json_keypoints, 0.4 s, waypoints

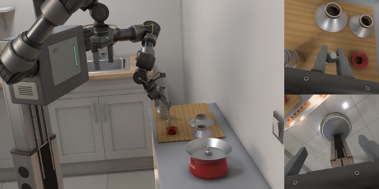R 317 4 431, 0 0 -100, 0 -100 0, 110. L 457 380 120, 62 18 -77, 29 -96 0, 20. Base. Camera 1035 -1312 791, -37 87 -32, 93 37 -7
{"right": {"points": [317.0, 4.2, 551.3, 317.0, 69.2, 431.3, 316.9, -60.8, 431.3]}, "left": {"points": [382.9, 357.9, 211.7, 462.4, 360.8, 119.8, 451.0, 398.7, 119.6]}, "base": [0.0, 0.0, 0.000]}

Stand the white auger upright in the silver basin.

{"right": {"points": [317.0, 4.1, 551.2, 317.1, 69.1, 431.3, 316.9, -60.9, 431.2]}, "left": {"points": [384.0, 357.1, 260.2, 462.2, 364.3, 168.2, 453.5, 393.2, 168.0]}, "base": [0.1, 0.0, -0.001]}
